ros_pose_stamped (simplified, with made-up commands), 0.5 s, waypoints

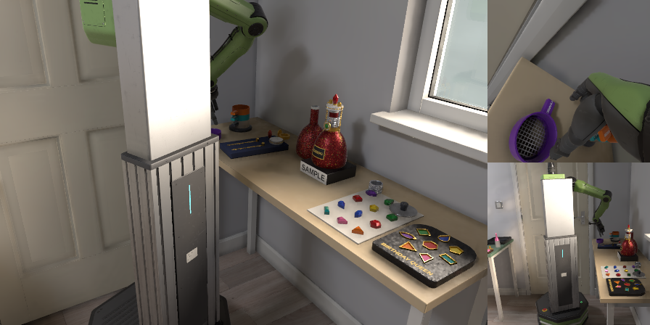R 199 -537 836, -22 -18 -96, 78 -62 -6, 62, tips 15 -7 124, 15 98 126, 6 43 74, -10 40 66. Base. Camera -886 739 1378, 54 -74 -41, -81 -59 2
pose: {position: {x: 0.1988, y: -0.5374, z: 0.8356}, orientation: {x: 0.890, y: 0.433, z: -0.137, w: 0.032}}
gripper: {position: 0.0623}
thumb: {thumb_x: 0.0149, thumb_y: -0.0066, thumb_z: 0.1244}
index: {index_x: 0.0154, index_y: 0.0980, index_z: 0.1261}
middle: {middle_x: 0.0063, middle_y: 0.0433, middle_z: 0.0742}
ring: {ring_x: -0.0097, ring_y: 0.0403, ring_z: 0.0655}
base: {forward: 0.0000, left: 0.0000, turn_left: 0.000}

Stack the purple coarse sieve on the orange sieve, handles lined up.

pose: {position: {x: 0.1972, y: -0.5134, z: 0.8392}, orientation: {x: 0.961, y: 0.170, z: -0.217, w: 0.037}}
gripper: {position: 0.0629}
thumb: {thumb_x: 0.0149, thumb_y: -0.0065, thumb_z: 0.1244}
index: {index_x: 0.0154, index_y: 0.1007, index_z: 0.1251}
middle: {middle_x: 0.0063, middle_y: 0.0434, middle_z: 0.0736}
ring: {ring_x: -0.0098, ring_y: 0.0402, ring_z: 0.0652}
base: {forward: 0.0000, left: 0.0000, turn_left: 0.001}
